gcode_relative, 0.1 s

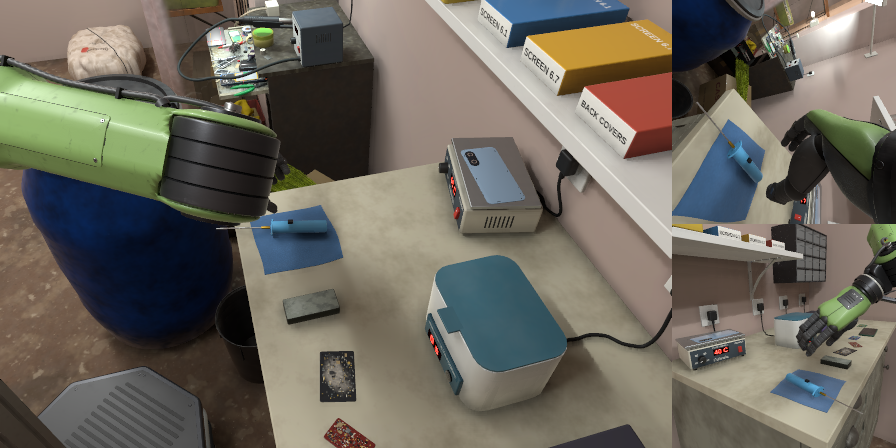R 392 -338 120, 30 -51 -80, 86 51 -1, 61, tips 15 9 124, 21 84 125, 4 85 125, -12 85 122. Camera -139 -774 728, 61 35 -71, 50 -87 0

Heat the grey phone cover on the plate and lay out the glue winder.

G91 G1 X0.0 Y3.0 Z-0.1 A0.5 B0.7 C0.3 S60.8
